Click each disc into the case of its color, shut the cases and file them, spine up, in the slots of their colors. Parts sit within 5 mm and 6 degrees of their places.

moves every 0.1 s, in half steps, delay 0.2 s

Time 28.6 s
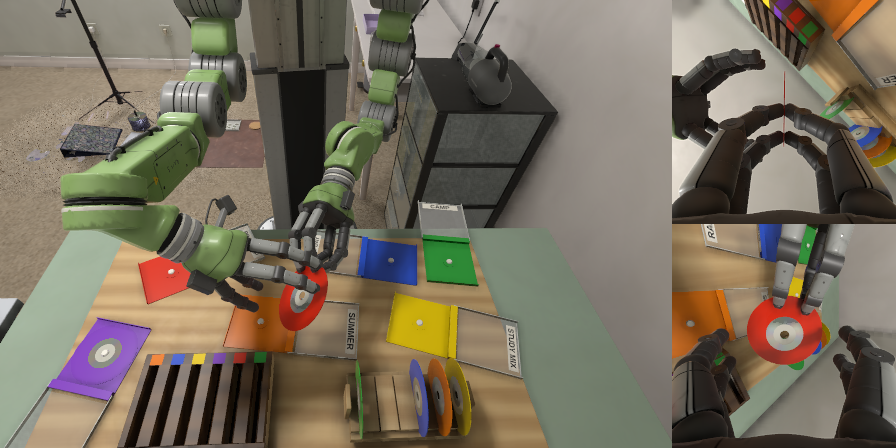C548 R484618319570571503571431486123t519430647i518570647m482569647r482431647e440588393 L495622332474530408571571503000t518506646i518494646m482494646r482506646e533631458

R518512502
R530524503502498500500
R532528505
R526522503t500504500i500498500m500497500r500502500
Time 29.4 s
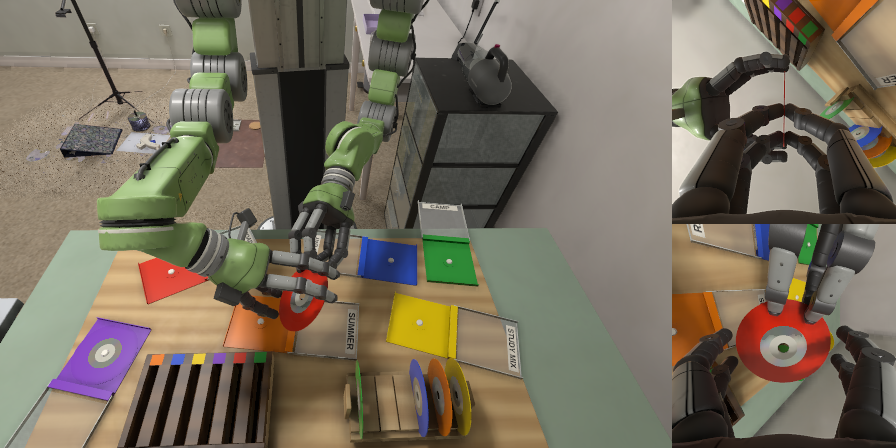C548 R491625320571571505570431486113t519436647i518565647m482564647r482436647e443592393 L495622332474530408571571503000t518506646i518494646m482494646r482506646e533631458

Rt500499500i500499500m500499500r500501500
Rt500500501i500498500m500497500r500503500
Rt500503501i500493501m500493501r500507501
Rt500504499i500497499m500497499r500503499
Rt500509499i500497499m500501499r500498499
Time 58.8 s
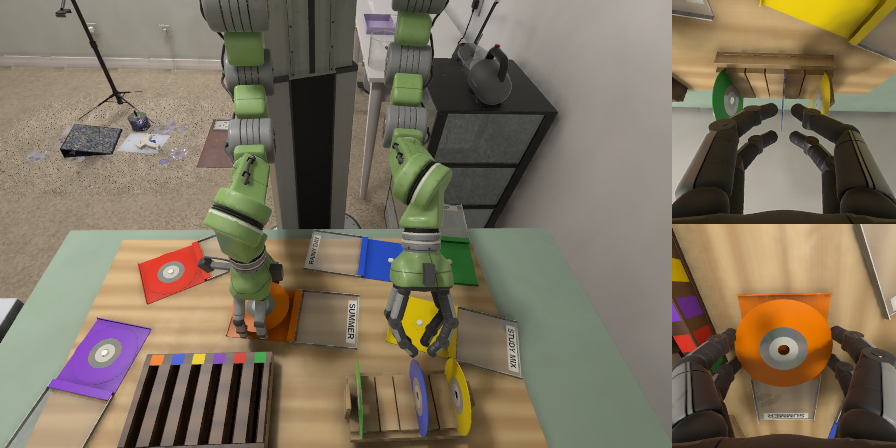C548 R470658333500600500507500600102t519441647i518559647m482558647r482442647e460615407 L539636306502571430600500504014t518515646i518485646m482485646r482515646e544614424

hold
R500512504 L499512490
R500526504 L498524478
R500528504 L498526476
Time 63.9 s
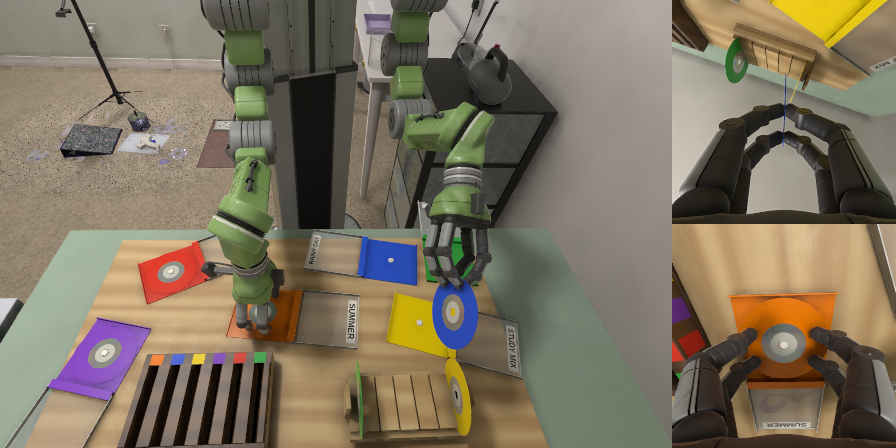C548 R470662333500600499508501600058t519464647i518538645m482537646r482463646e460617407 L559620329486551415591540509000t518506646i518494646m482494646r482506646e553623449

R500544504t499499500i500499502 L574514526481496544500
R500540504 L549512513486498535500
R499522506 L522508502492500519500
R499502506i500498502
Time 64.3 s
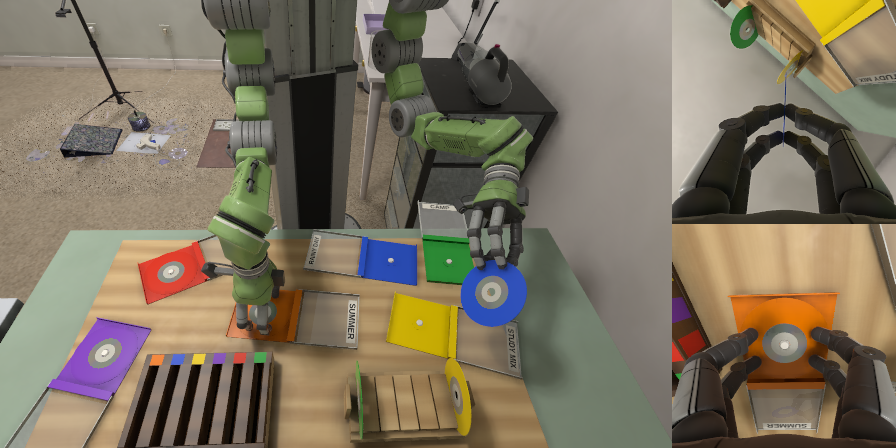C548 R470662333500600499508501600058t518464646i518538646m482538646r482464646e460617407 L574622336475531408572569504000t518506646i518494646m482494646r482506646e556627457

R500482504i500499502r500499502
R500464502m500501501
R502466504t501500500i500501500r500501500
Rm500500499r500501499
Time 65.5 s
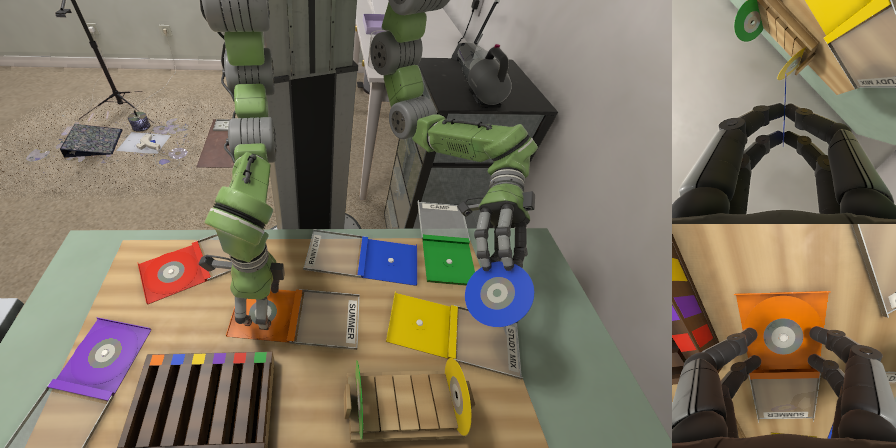C548 R470657333500600500508500600058t519463646i518537647m482537647r482463647e460614407 L575622335474529408570571503000t518506646i518494646m482494646r482506646e556627457

hold
hold
R518468498501518492500t500494500i500506500m500506500r500494500 L500498502
R543438496502536484500t500489500i500512500m500511500r500489500
R567428493504546478500t500485500i500516500m500516500r500484500
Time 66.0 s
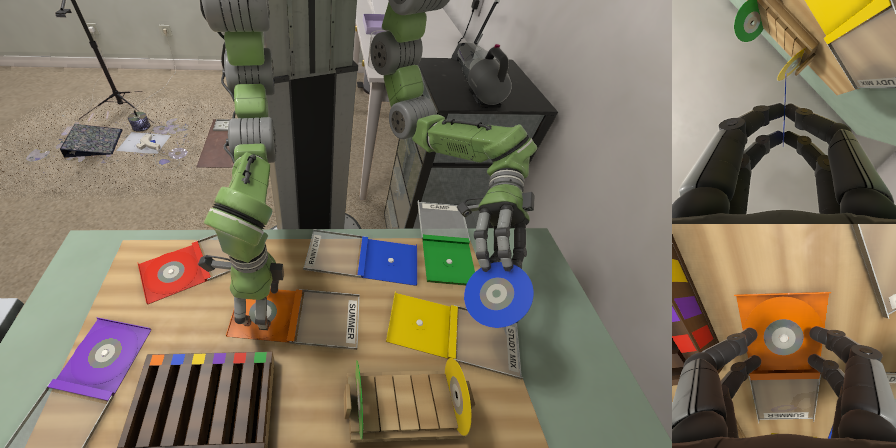C548 R471655333502600500513500599060t519462647i518538647m482538647r482462647e460613407 L575622335474529408570571503000t518506646i518494646m482494646r482506646e556627457

R585432492507550475500t500483500i500518500m500517500r500482500
R596436490509550475500t500483500i500518500m500518500r500482500
R600442488513550475500t500484500i500516500m500516500r500484500
R604446488515548475500
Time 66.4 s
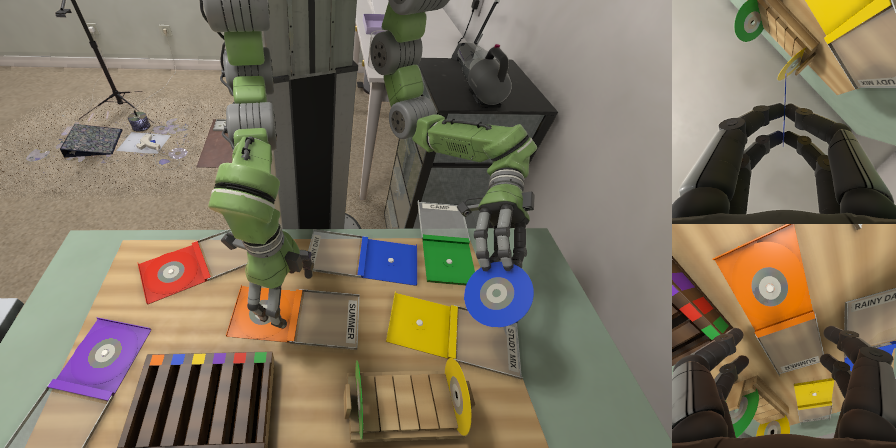C548 R489641331519598501546491588102t519441647i518559647m482558647r482441647e463602403 L575622335474529408570571503000t518506646i518494646m482494646r482506646e556627457

R606448489515548475500
R606452489517548476500
R606454489519546476500
R608458487521546474500
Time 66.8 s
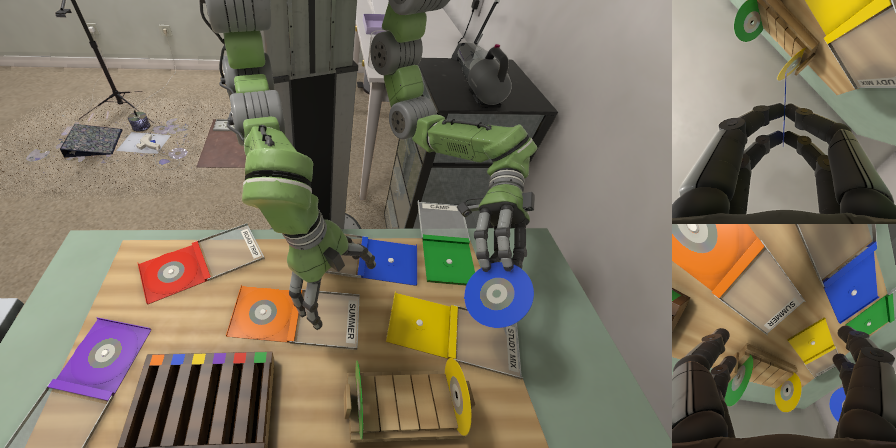C548 R512630328536593502571472565122t519431647i518569647m482569647r482431647e468593397 L575622335474529408570571503000t518506646i518494646m482494646r482506646e556627457

R608462487523546474500
R610464489525544474500e533490473 Le500498498
R612468489527544475500
R614474489531544475500
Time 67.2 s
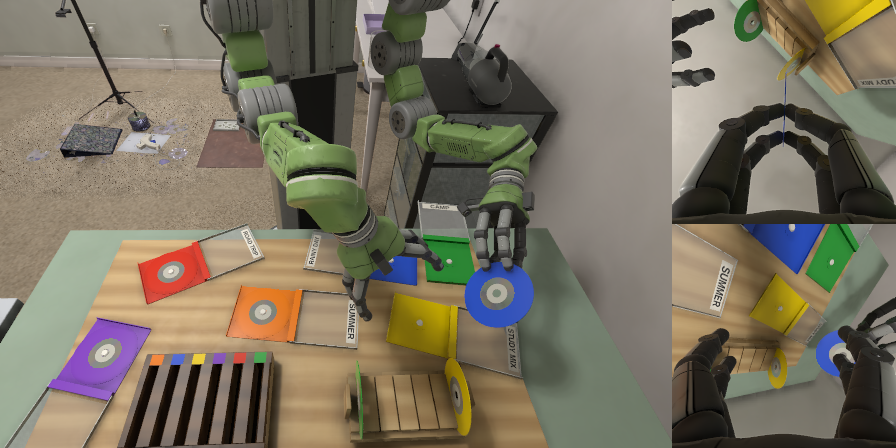C548 R536621325552585503580450532122t519431647i518569647m482569647r482431647e474589392 L575622335474529408570571503000t518506646i518494646m482494646r482506646e556627457

R610482489533542475500
R591496491528536479500
R565508494522528482500
R534508499511516489500
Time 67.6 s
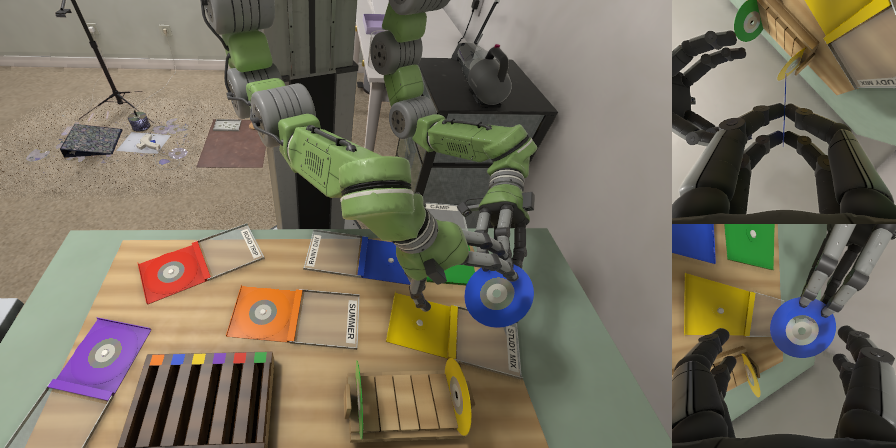C548 R559617323566575504575434495122t519431647i518569647m482569647r482431647e482587387 L575622335474529408570571503000t518506646i518494646m482494646r482506646e556627457

R508502501503506494500
hold
R498500500
hold
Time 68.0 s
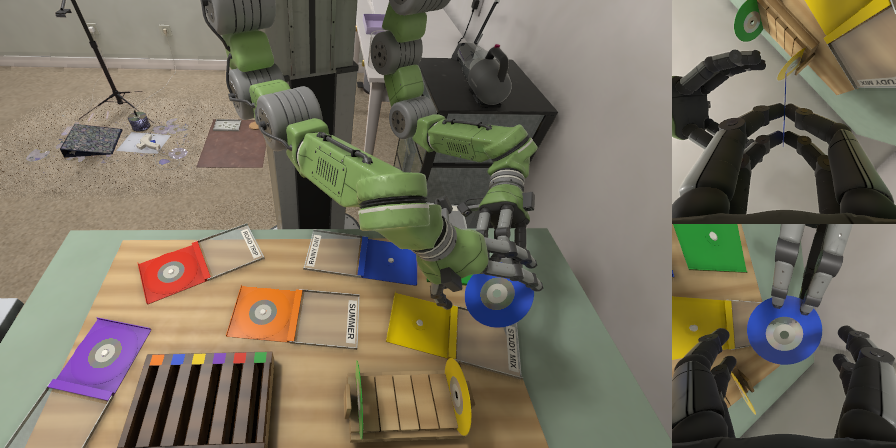C548 R564618323570571503571431486122t519431647i518569647m482569647r482431647e483588387 L575622335474529408570571503000t518506646i518494646m482494646r482506646e556627457

R502502502
R514514503
R526526505500498498500
R530528503
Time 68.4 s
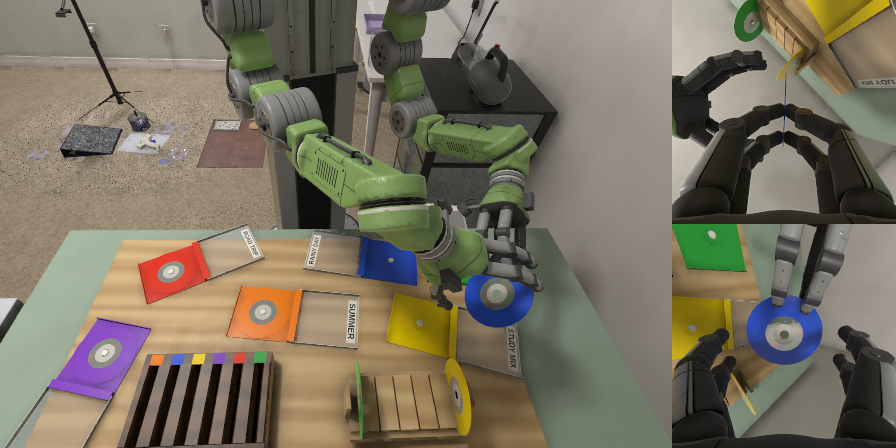C548 R565620323570571503571431486122t519431647i518569647m482569647r482431647e483588387 L575622335474529408570571503000t518506646i518494646m482494646r482506646e556627457

R524524502500500498500t500504500i500498500m500498500r500502500
R516514502t500506500i500496500m500496500r500504500
R508508503500500498500m500496500
Ri500496500m500497500r500503500
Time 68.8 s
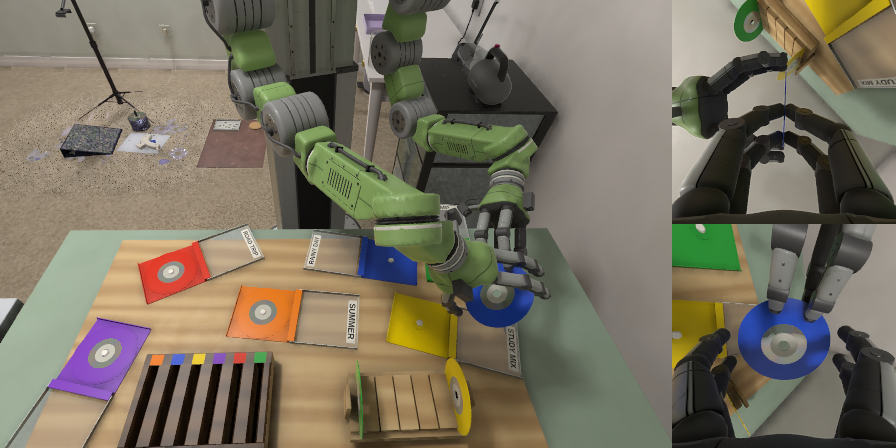C548 R571625323571570504570430486116t519434647i518567647m482567647r482433647e486590386 L575622335474529408570571503000t518506646i518494646m482494646r482506646e556627457

Rt500501501i500496501m500496501r500503501
Rt500499500i500500499m500499500r500500499
Rt500504499i500495499m500494499r500505499
Rt500510499i500490499m500490499r500509499
Rt500502500i500497500m500498500r500502500
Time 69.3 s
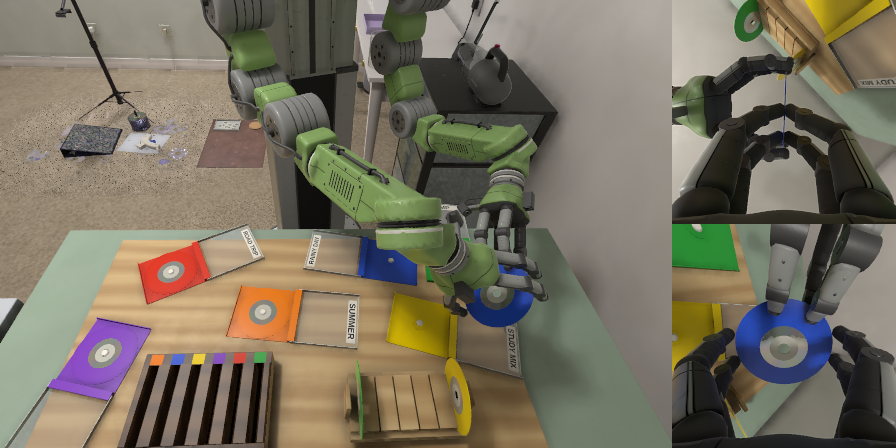C548 R571625323572570504569429486110t519437647i518563647m482562647r482437647e486590386 L575622335474529408570571503000t518506646i518494646m482494646r482506646e556627457

Rt500503502i500494502m500496502r500505502
Rm500495502
Rt500506500i500492501m500493501r500507501
hold
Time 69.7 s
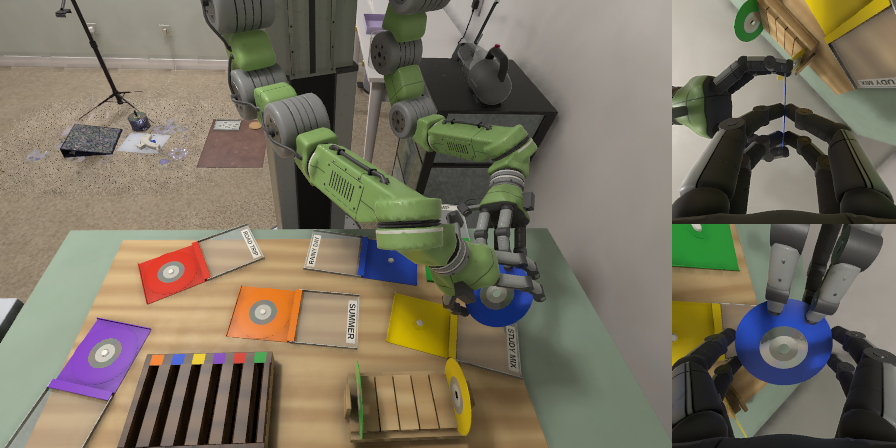C548 R571625323572570504570429486103t519440647i518559647m482559647r482441647e486590386 L575622335474529408570571503000t518506646i518494646m482494646r482506646e556627457

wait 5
R498498504
hold
hold
hold
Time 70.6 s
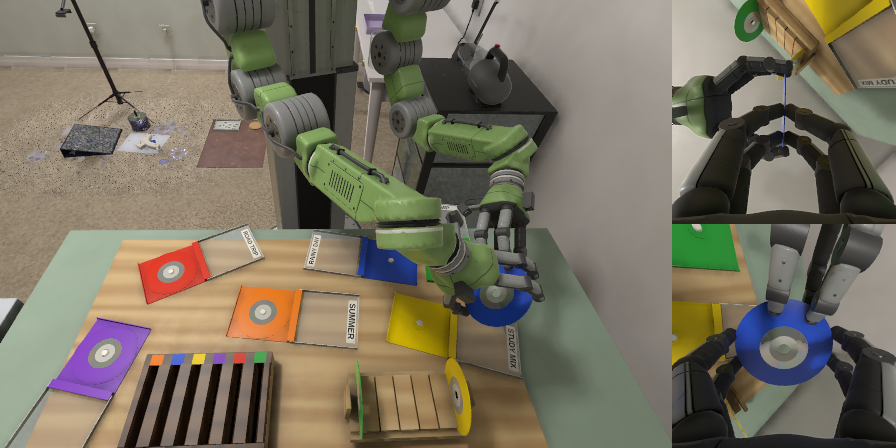C548 R571625323572570504570430486102t519441646i518559647m482558647r482442647e486590386 L575622335474529408570571503000t518506646i518494646m482494646r482506646e556627457

Lt500495498i500507497m500508497r500492497
Lt500501500i500501500m500501500r500499500
Li500499500m500499500r500501500
Lt500501500i500498500m500498500r500501500
Lt500502499m500498499r500502499
Lt500503500i500497500m500498500r500503500
Lt500506500i500494500m500494500r500506500
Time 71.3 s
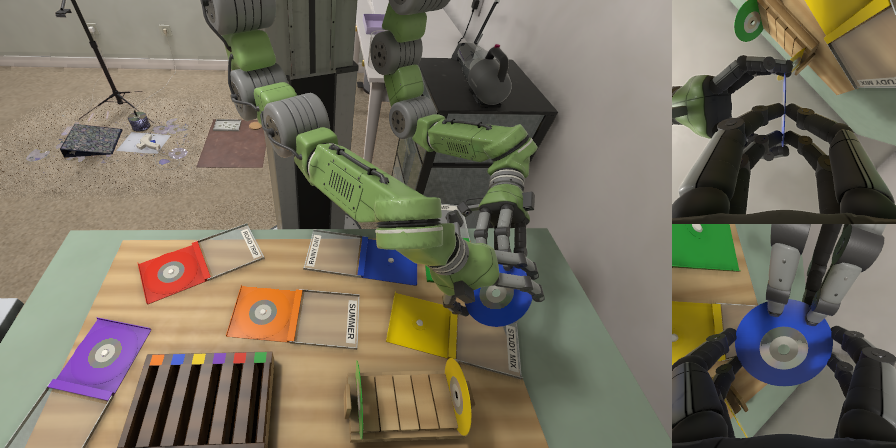C548 R571625323572570504570429486102t519441646i518559647m482558647r482441647e486590386 L575622335474529408570571503000t518508646i518492646m482491647r482508646e556627457

Lt500504501i500494500r500506500
hold
Lt500501500
L501496508t500501500
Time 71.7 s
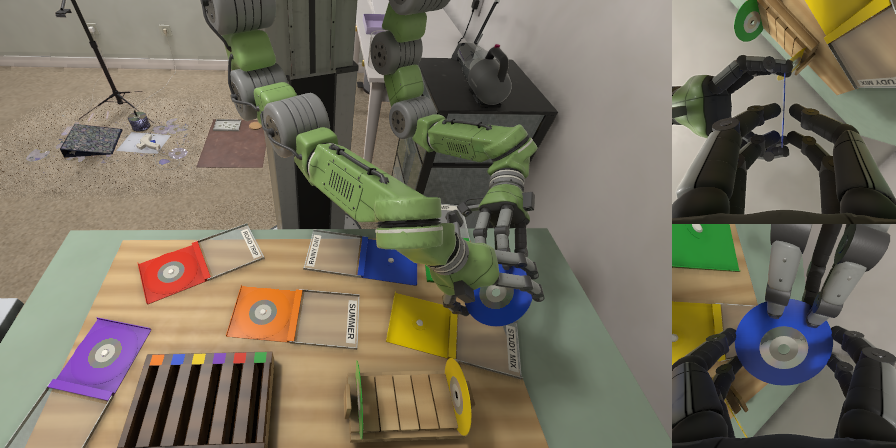C548 R571625323572570504569429486102t519441646i518559647m482558647r482442647e486590386 L575622335474529408570571503011t518514646i518487646m482486646r482513646e556627457

L504492521
R484498496494494503500 L507488533
R459498488481482512500 L510486541
R442500492470468521500 L509488535
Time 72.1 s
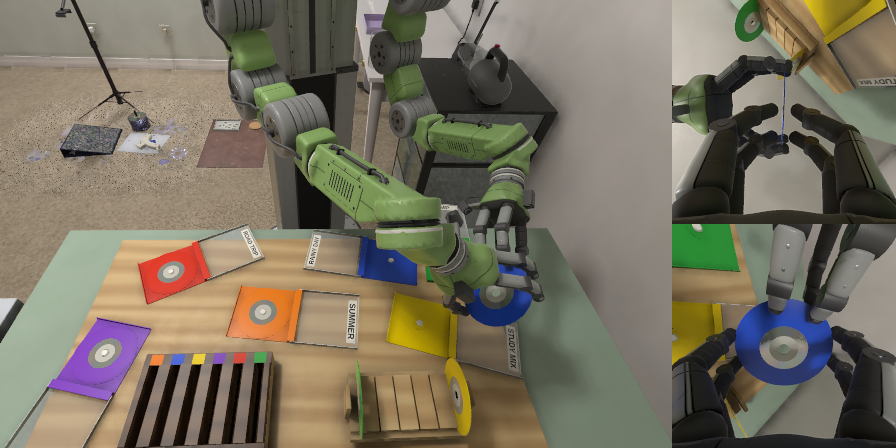C548 R571626323571570504570430487102t519441646i518559647m482558647r482442647e486590386 L576622338474529408570571503013t518515646i518486646m482485646r482514646e555627460

R441508504465458525500 L502494518
R446518521463454528500
R452526535465452529500
R457528550469448529500
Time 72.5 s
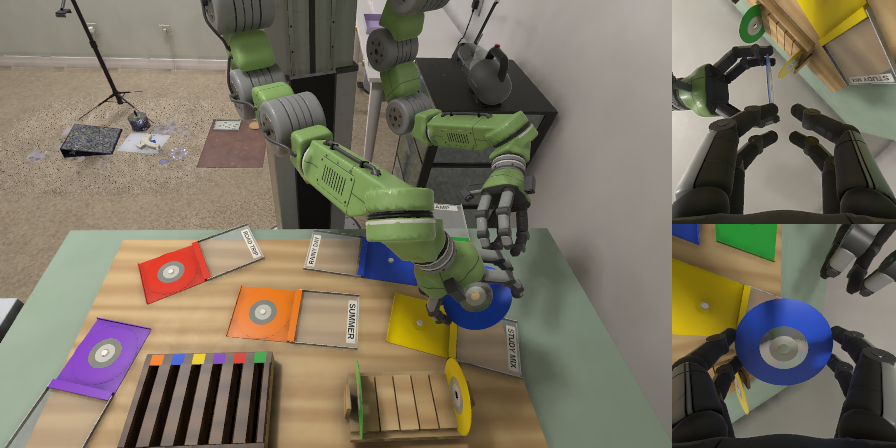C548 R559627322559581503579441520102t519441646i518559647m482558647r482441647e484590387 L577620343474529408570571503013t518515646i518486646m482485646r482514646e554627462

R460532560473446531500
R463536569475446532500
R466540577477444530500
R467544585481442530500
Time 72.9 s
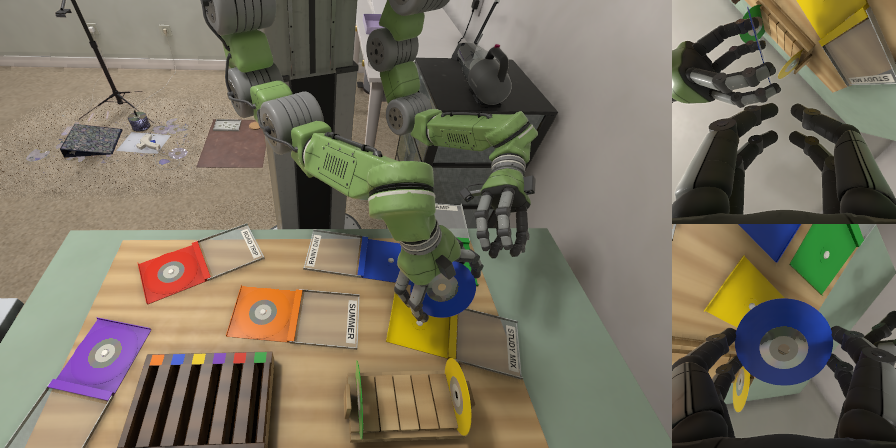C548 R550634333539592502573468560102t519441646i518559647m482558647r482441647e483595395 L577620343474529408570571503013t518515646i518486646m482485646r482514646e554627462

R469548591485442531500
R472556598489442531500
R478562598491446529500
R483562587495454526500
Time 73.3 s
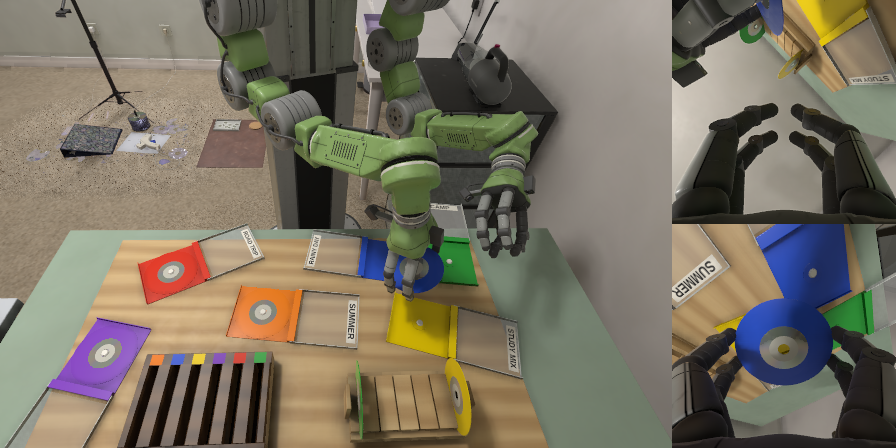C548 R542644350518598500545491589102t519441646i518559647m482558647r482442647e481601408 L577620343474529408570571503013t518515646i518486646m482485646r482514646e554627462

R487556565498464520500
R492540537501478512500
R496518516
hold
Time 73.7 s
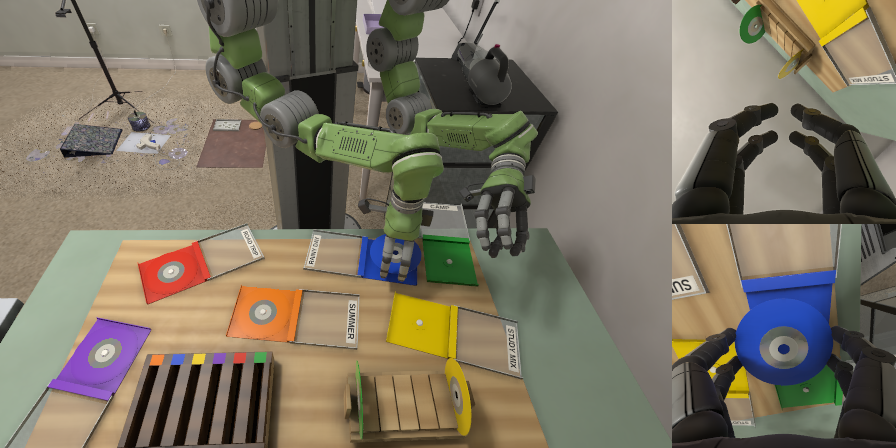C548 R539656367501600499516500599102t519441646i518559647m482558647r482442647e480606415 L577620343474529408570571503013t518515646i518486646m482485646r482514646e554627462

hold
hold
hold
R500516502500498500500
R502530502
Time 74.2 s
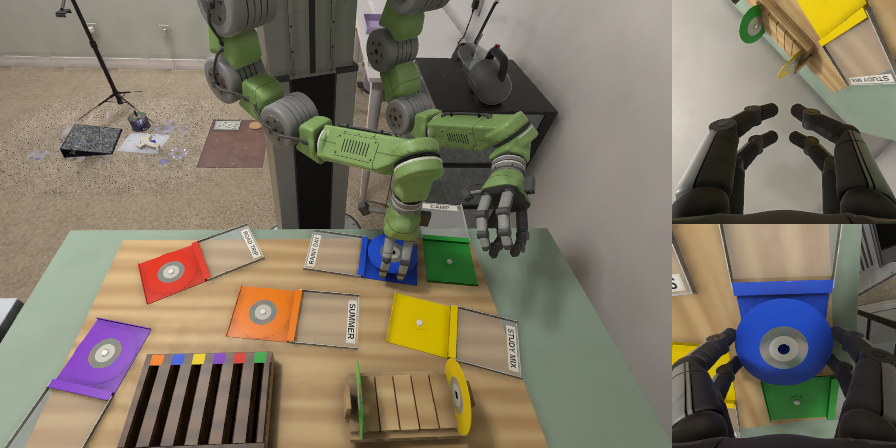C548 R539657367500600500515500599102t519441646i518559647m482558647r482442647e480606415 L577620343474529408570571503013t518515646i518486646m482485646r482514646e554627462

R502528502
R500518502
R498510502
Rt499504501i501494501m501496500r501504500
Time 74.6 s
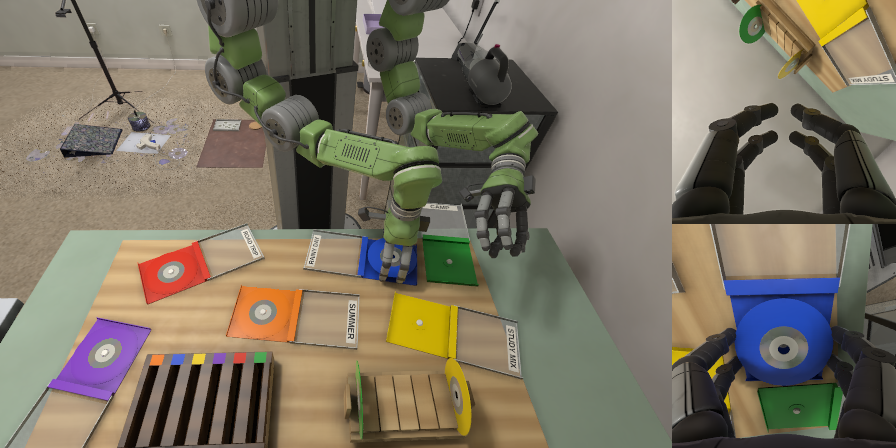C548 R539663367500600500514500599102t519441646i518559647m482558647r482442647e480609416 L577620343474529408570571503013t518515646i518486646m482485646r482514646e554627462

Rt500501500i500498500m500499500r500501500
Rt500499500i500501500m500501500r500499500
Rt500499500i500501500m500501500
Rt500498500i500502500m500502500r500498500
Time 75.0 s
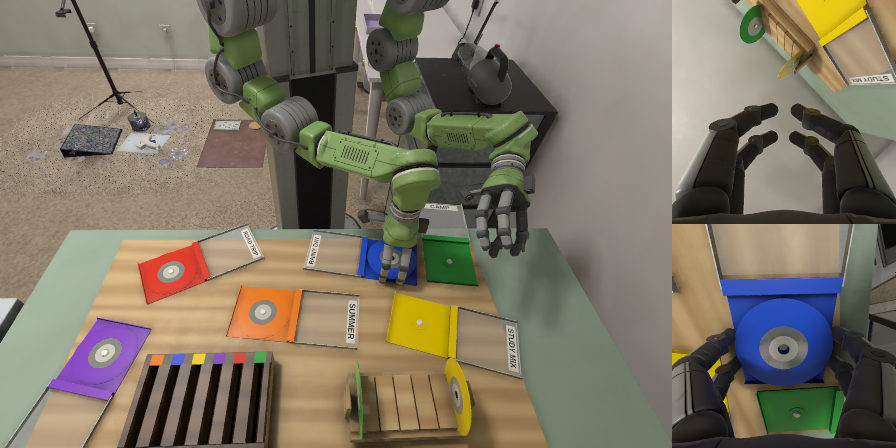C548 R539663368500600500514500599103t519440646i518559647m482559647r482441647e480609416 L577620343474529408570571503013t518515646i518486646m482485646r482514646e554627462

Rt500498500i500502500m500502500r500497500
Rt500497500i500504500m500504500r500496500
Ri500503500m500503501r500497501
Rm500503501
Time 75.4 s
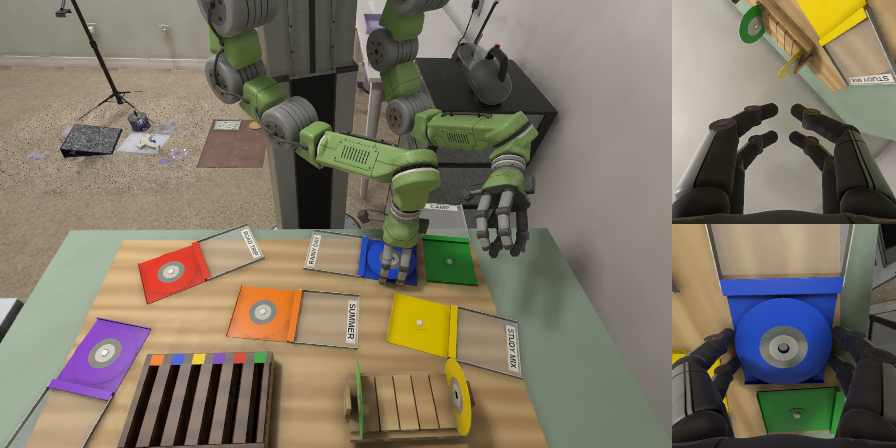C548 R539664367500600500514500599108t519438646i518562647m482561647r482438647e479609416 L577620343474529408570571503013t518515646i518486646m482485646r482514646e554627462

R500500502498500500500
Rm500499500
Rr500501500
hold
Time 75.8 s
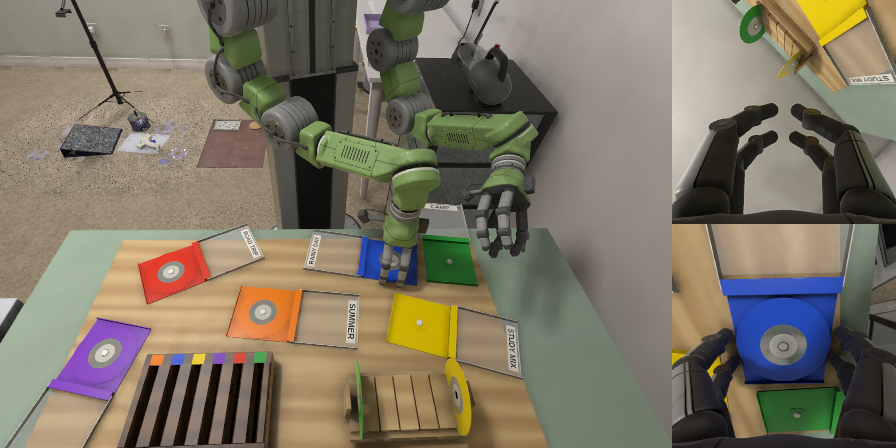C548 R539663368500600500514500599113t519436646i518564647m482564647r482435648e479609416 L577620343474529408570571503013t518515646i518486646m482485646r482514646e554627462

hold
R498498500m500498500
R498490502r500502500
R498480502t499503500i500497500m500499499r500501499
R500480502t499509500i500492500m500494499r500506499
R500488502t500512500i500488500m500489499r500510499
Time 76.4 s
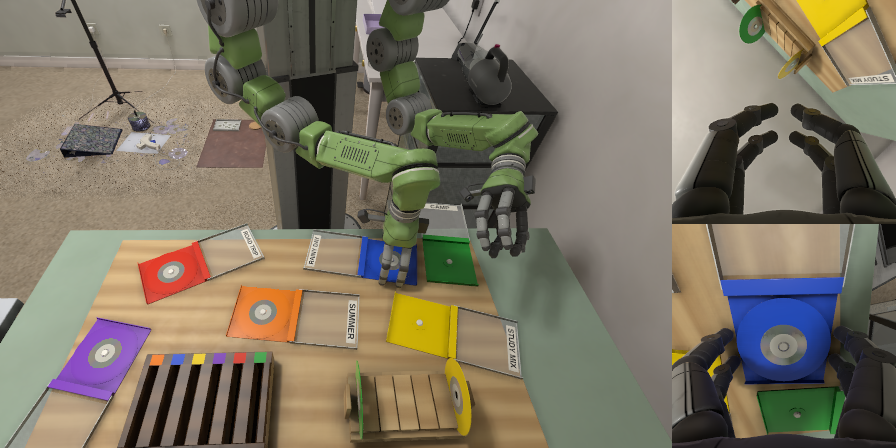C548 R539662368500600500514500599112t519436646i518564647m482562647r482437647e479608416 L577620343474529408570571503013t518515646i518486646m482485646r482514646e554627462

Rt500510500i500488500m500488500r500511500
R498498500t500506500i500488500m500487500r500512500
Rt500504500i500488500m500487500r500512500
Rt500505500i500488500m500488500r500512500
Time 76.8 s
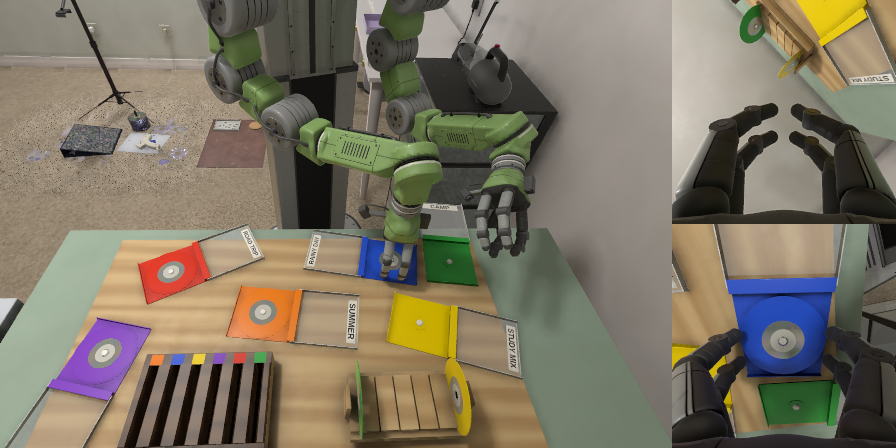C548 R539660368500600499514501599087t518448646i518551647m482551646r482448647e480608416 L577620343474529408570571503013t518515646i518486646m482485646r482514646e554627462

Rt500507500i500495500m500495500r500505500
Rt500508500i500495500m500496500r500505500
Rt500509500r500504500
Rt500500501i500494500m500494500r500506500
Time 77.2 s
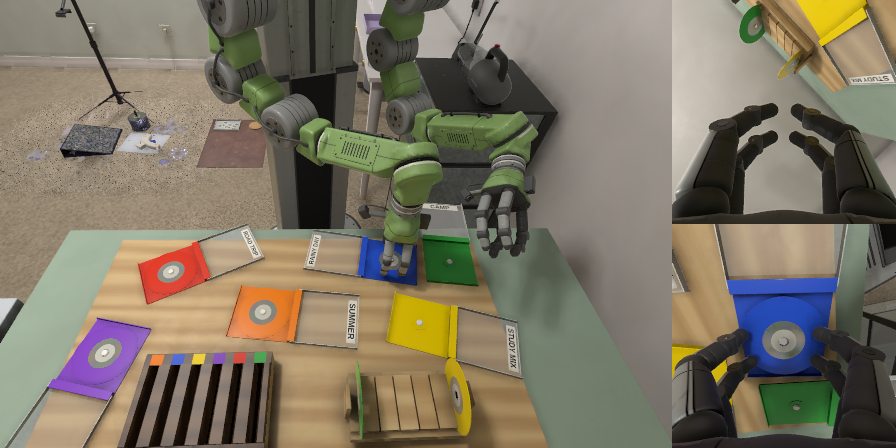C548 R539660367500600499514501599069t518455646i518540647m482539646r482459647e480608416 L577620343474529408570571503013t518515646i518486646m482485646r482514646e554627462

Rt500502500i500491499m500491499r500510499
Ri500499500m500499500r500501500
Rt500507499i500496499m500496499r500504499
Rt500503500i500504500m500505500r500496500
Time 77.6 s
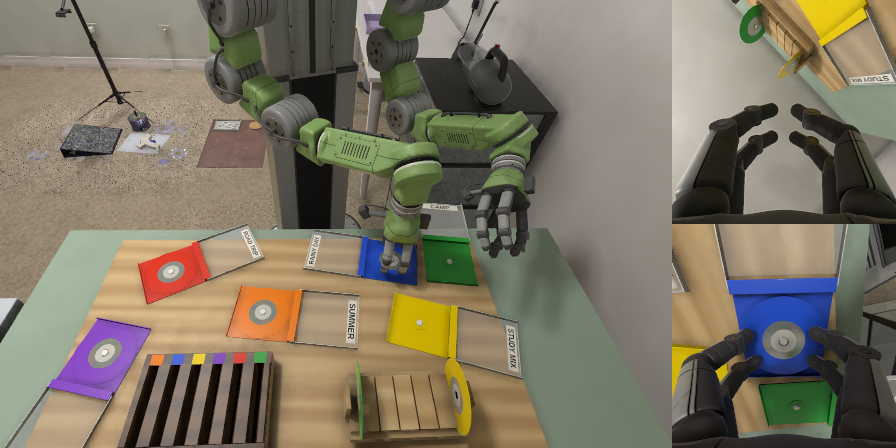C548 R539660367500600499514501599057t518460647i518533646m482533646r482467646e480608416 L577620343474529408570571503013t518515646i518486646m482485646r482514646e554627462

hold
Rm500504501
hold
R498506502
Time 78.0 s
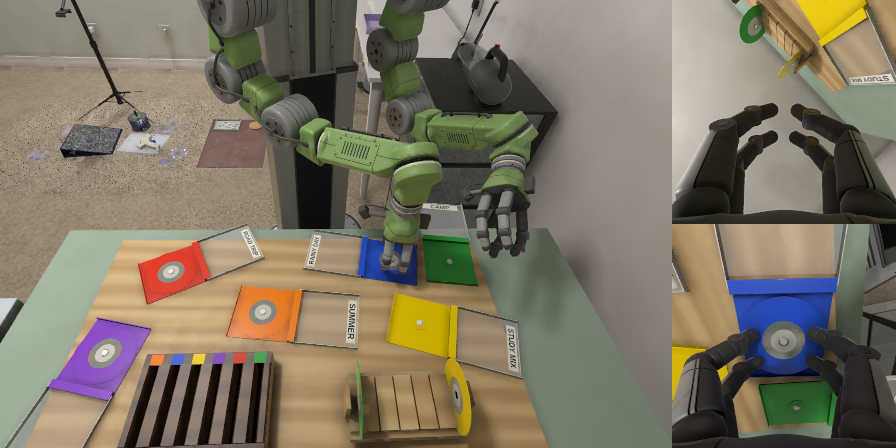C548 R539660367500600499514501599056t518463646i518535646m482536646r482464646e480608416 L577620343474529408570571503013t518515646i518486646m482485646r482514646e554627462

R496512502502500500500
R496518502
R498520500
R498528502
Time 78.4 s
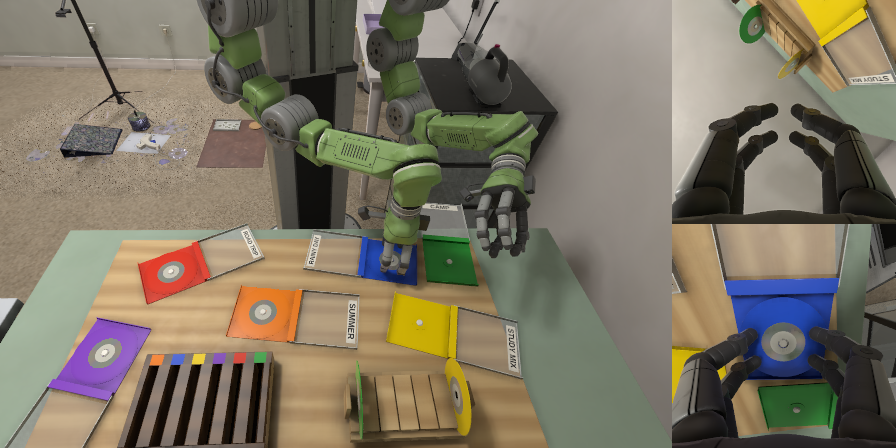C548 R539662367500600500514500599057t518463646i518536646m482537646r482464646e479608416 L577620343474529408570571503013t518515646i518486646m482485646r482514646e554627462

R498536502r500499501
R498542504i500500501
R498544504t500499501r500498502 L502502496
R498544504502502502500i500500502
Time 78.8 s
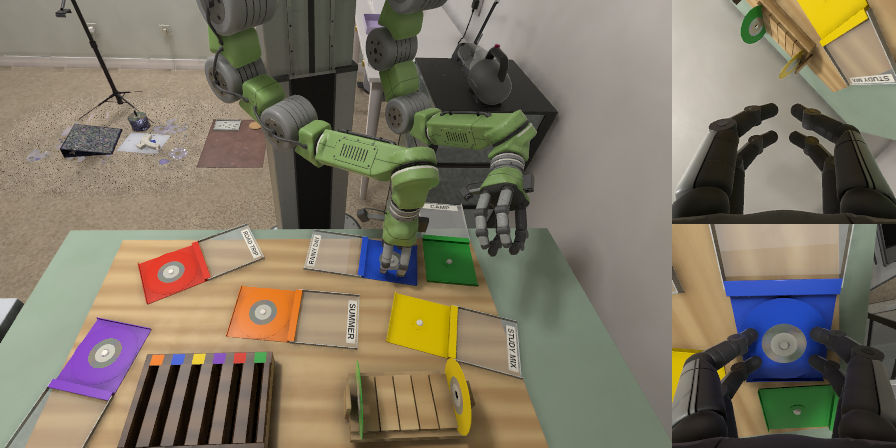C548 R539662367501600500514500599058t519464646i518537645m482538646r482464646e480609415 L577619344474529408571571502013t518515646i518486646m482485646r482514646e554627462

R498540504m500498502
R498524504r500497502
R498504504i500500503
R498482502i500501502
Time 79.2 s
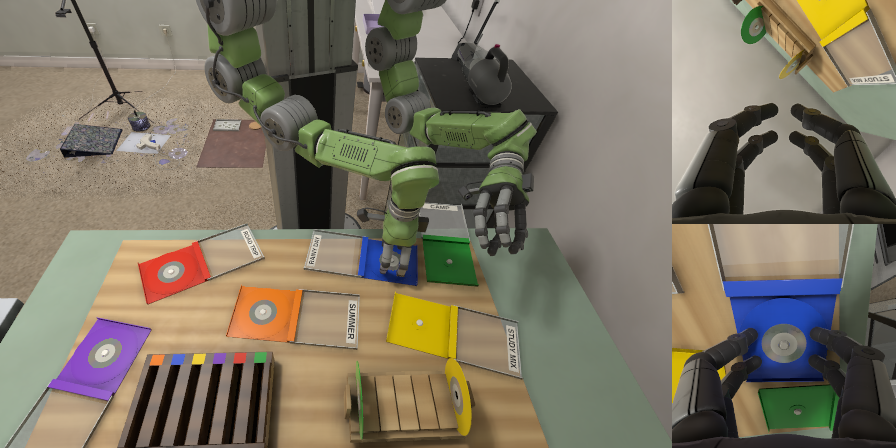C548 R539662367501600500514500599057t519463647i518536646m482537646r482463646e480609415 L577620344474529408570571503013t518515646i518486646m482485646r482514646e554627462

R498466502500500500500
R498468502m500500499r500500499 L498494504500500500500
Ri500500499m500501499r500501499
Rr500501499
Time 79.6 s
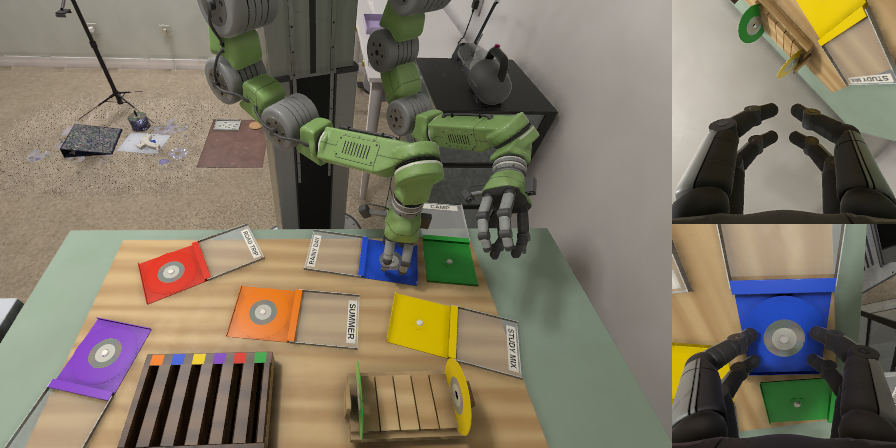C548 R539658367500600500514500599058t519463647i518537648m482536647r482462648e480606415 L578620343474529408570571503013t518515646i518486646m482485646r482514646e554627462

hold
hold
L498500500
hold
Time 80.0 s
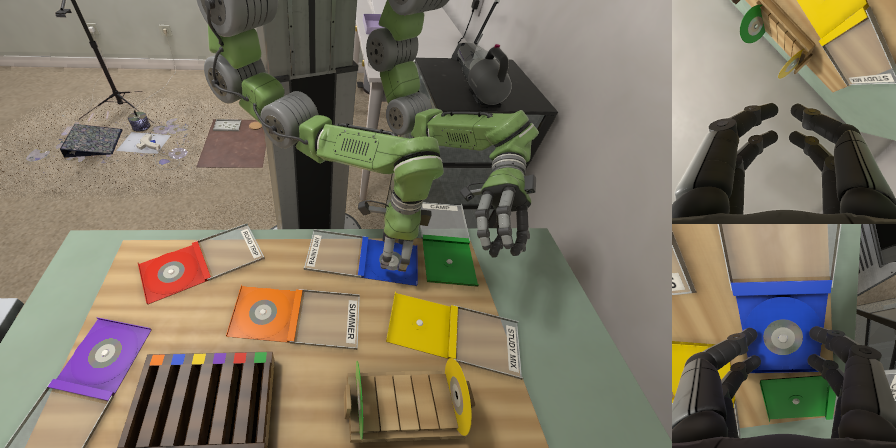C548 R539657367500600500514500599058t519463647i518537647m482537647r482463647e480606415 L577620343474530408570571503013t518515646i518486646m482485646r482514646e554627462

R498500502
hold
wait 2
R489470489499520490500t500495500i500506500m500506500r500495500 L485482486506500482500
R479440474498540478500t500489500i500511500m500511500r500489500 L469470467514500465500
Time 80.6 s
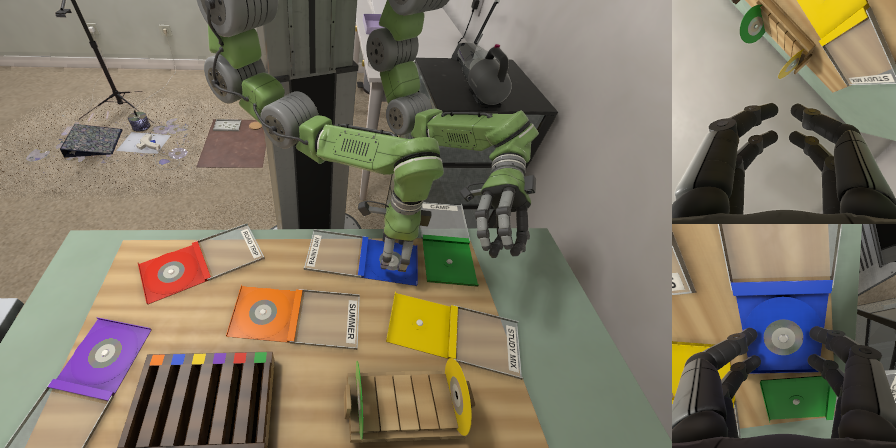C548 R539658367500600500514500599058t519463647i518537647m482537647r482463647e480606415 L577620343474529408570571503013t518515646i518486646m482485646r482514646e554627462

R468428459501552470500t500485500i500516500m500516500r500484500e464490502 L449482445521502452500
R459436448503558466500t500483500i500518500m500517500r500482500 L439508430524504446500
R454444437508560465500t500483500i500518500m500518500r500482500 L436530417526508446500
R452450435512560465500t500484499i500516499m500517499r500484499 L436546413527510448500
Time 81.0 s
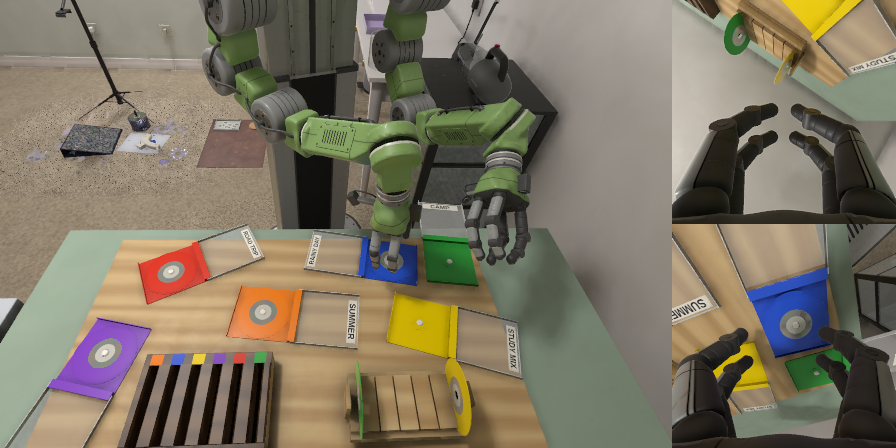C548 R534644359520598497548493588090t519447647i518553647m482553647r482447647e472604416 L569618332485548414589545509013t518515646i518486646m482485646r482515646e555623451

R454456435516560465500 L442556414527510454500
R454460435518558464500m500505500 L452560417524510458500
R454462437522554462500i500502500r500498500 L467554432519508468500
R454464439524554462500 L481544450514506479500
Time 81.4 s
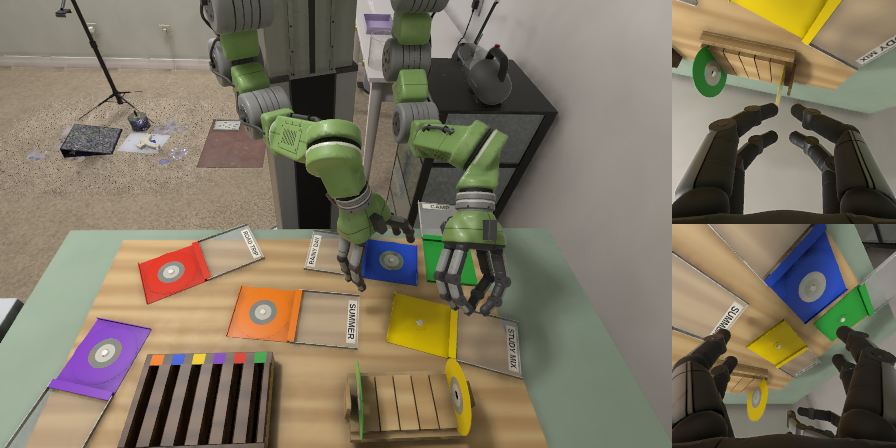C548 R525634344544590494575468557121t519431646i518568647m482569646r482432646e466602415 L557630313499566425599510507013t518515646i518486646m482485646r482515646e551616432

R458468441528552463500 L492526475507504491500
R461472448530548463500
R472480461525538468500
R482488478521528476500
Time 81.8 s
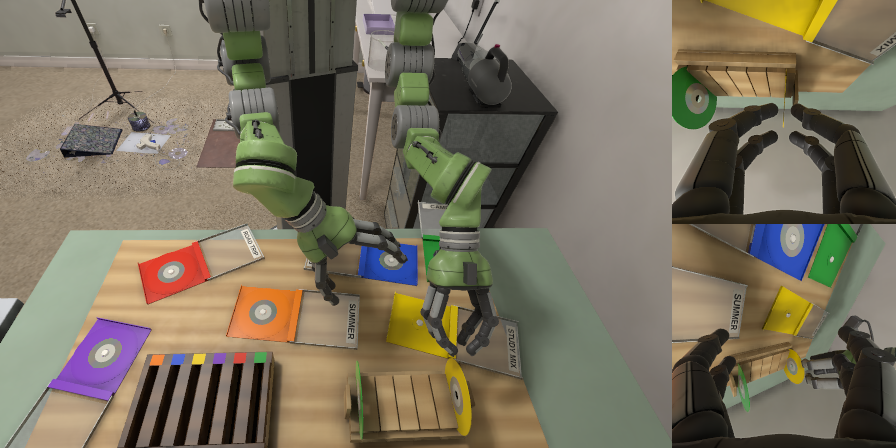C548 R516627331564576490576438517123t519431646i518569647m482569647r482431646e461600411 L554636306503571430600500504013t518515646i518486646m482485646r482515646e550613425

R493496491511516487500 L502500502
R498498498
hold
hold
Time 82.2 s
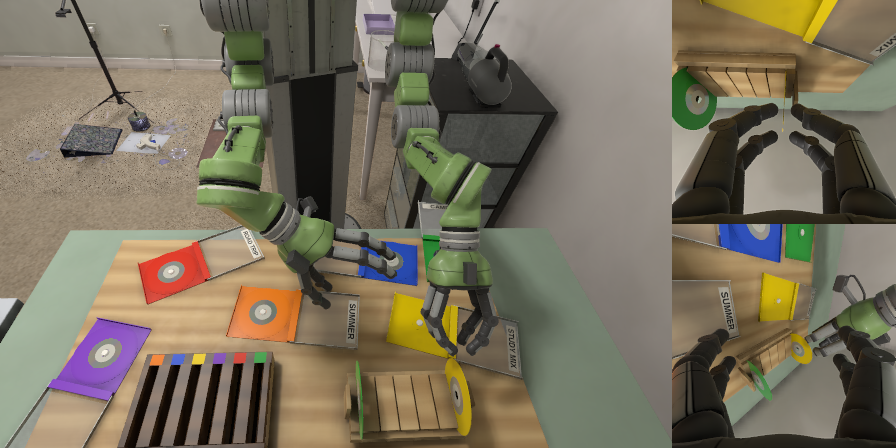C548 R513626328571569488570428500122t519431646i518569647m482569647r482431646e460600410 L555636306503571430600500504013t518515646i518486646m482485646r482515646e550614425

R502498504500500500500
hold
L500506496
R500500502 L502520484
R500500502 L502526476
L502522478
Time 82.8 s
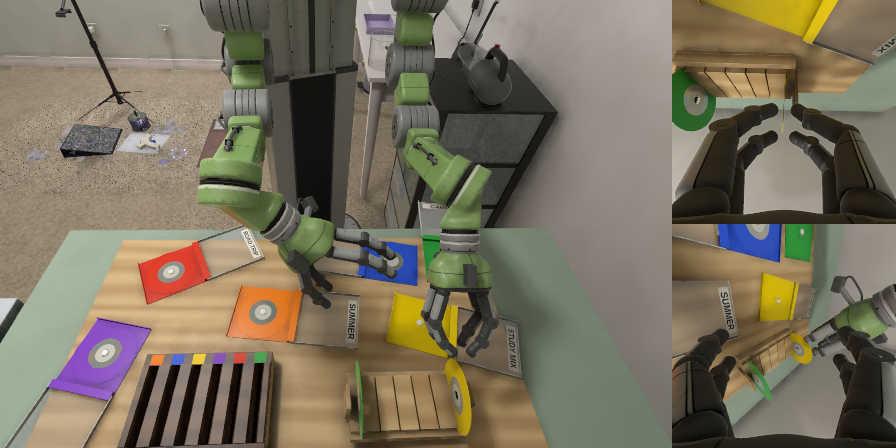C548 R513626328571569488570428500122t519431646i518569647m482569647r482431646e460600410 L555638305503571430600500504013t518515646i518486646m482485646r482515646e550613424

L501516486
L501510492
L500502496498500500500t500496500i500504500m500505500r500496500
hold
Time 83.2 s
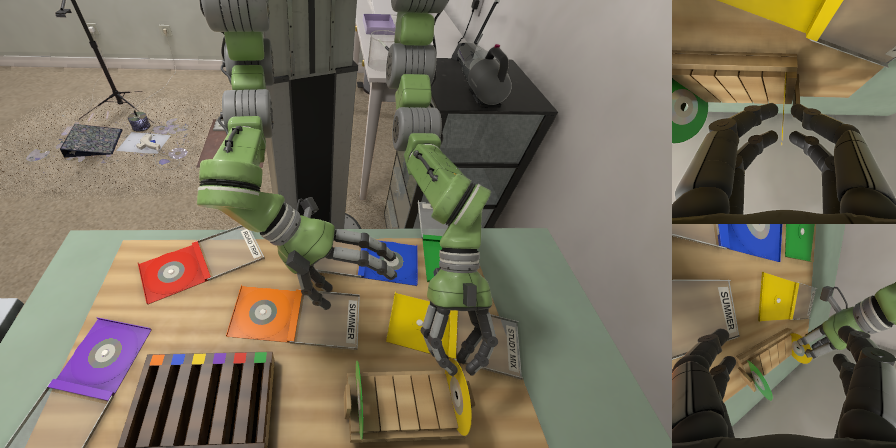C548 R513626328571569488570428500122t519431646i518569647m482569647r482431646e460600410 L555642301503571430600500504013t518515646i518486646m482485646r482515646e550612421

Lt500496500i500504500
Lt500496500i500504500m500505500r500496500
Lt500496500i500504500m500505500r500496500
Lt500496500i500504500m500505500
